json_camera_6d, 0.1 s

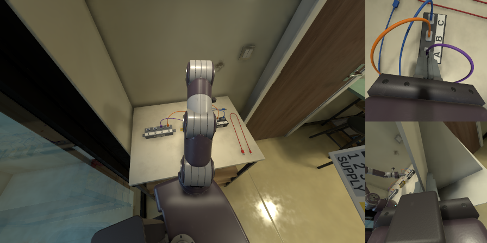R 586 368 237, 10 -63 77, 85 46 26, 7. L 180 -28 866, 53 38 76, 15 84 -53, 5. Base. Head 70 52. Camera 747, 0 -62 -79
{"right": {"position": [0.586, 0.368, 0.237], "rotation": [0.523, -0.624, -0.581, 0.846, 0.463, 0.263], "gripper": 0.007}, "left": {"position": [0.180, -0.028, 0.866], "rotation": [0.832, -0.393, -0.392, 0.148, 0.838, -0.526], "gripper": 0.005}, "base": [0.000, 0.000, 0.000], "head": [1.221, 0.907]}

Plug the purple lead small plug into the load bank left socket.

{"right": {"position": [0.585, 0.367, 0.236], "rotation": [0.518, -0.617, -0.592, 0.849, 0.457, 0.267], "gripper": 0.000}, "left": {"position": [0.180, -0.026, 0.870], "rotation": [0.832, -0.393, -0.392, 0.149, 0.838, -0.525], "gripper": 0.000}, "base": [0.000, 0.000, 0.000], "head": [1.219, 0.908]}
